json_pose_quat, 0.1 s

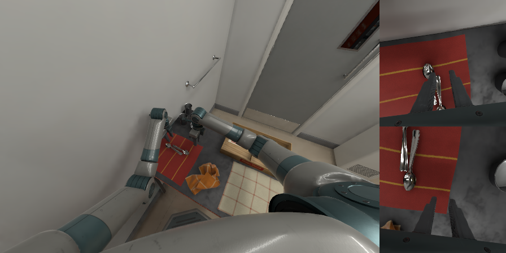R 582 -161 853, 0 0 -100, 75 -66 0, 28. L 637 14 877, 12 -11 -99, 74 -65 16, 30. Base. Head -12 50. Camera 131 -17 1590, 62 -13 -77, -21 -98 0
{"right": {"position": [0.582, -0.161, 0.853], "rotation": [0.001, -0.911, -0.413, 0.001], "gripper": 0.028}, "left": {"position": [0.637, 0.014, 0.877], "rotation": [0.073, 0.907, 0.413, 0.031], "gripper": 0.030}, "base": [0.000, 0.000, 0.000], "head": [-0.209, 0.877]}

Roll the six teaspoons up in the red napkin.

{"left": {"position": [0.675, -0.005, 0.871], "rotation": [0.028, 0.910, 0.413, 0.015]}}
